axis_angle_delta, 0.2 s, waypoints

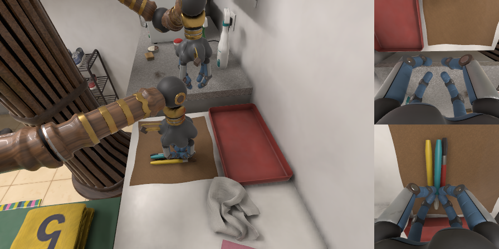R 659 -114 863, 0 0 -100, 37 93 0, 11, tips 0 -15 177, 16 5 177, 3 15 176, -13 -4 176. L 637 138 1010, 0 0 -100, -36 -93 0, 39, tips 0 30 179, 29 0 179, 0 -29 178, -30 0 179. Base. Camera 834 -444 1419, -26 62 -74, 94 33 -5

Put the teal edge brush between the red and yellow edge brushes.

right position: 0.0 0.0 -0.1; gripper: 0.0; thumb: 0.0 0.7 -0.4; index: -1.2 -0.5 -0.7; middle: -0.3 -1.1 -0.6; ring: 0.9 0.4 -0.6
left rotation: 0.23 0.00 -0.97 0.1; gripper: 3.9; thumb: 0.0 0.0 -0.1; index: 0.0 0.0 0.0; middle: 0.0 0.0 0.0; ring: 0.0 0.0 0.0
base: 0.0 0.0 0.0
